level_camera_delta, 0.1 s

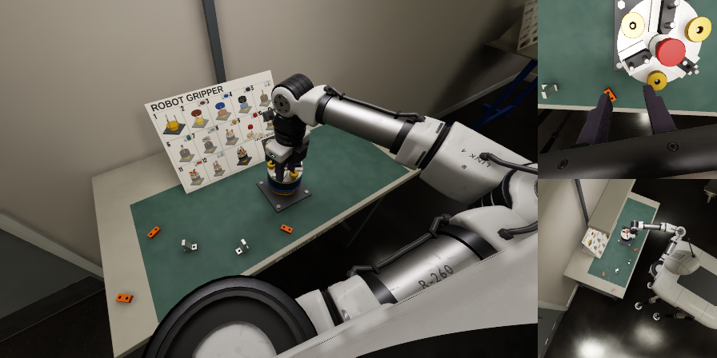R 45 450 389, 0 100 1, 68 0 74, 38. Base. Head -21 51. Camera 1470, 0 78 63, 100 0 0

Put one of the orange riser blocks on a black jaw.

R506550450499483500500 B500500500
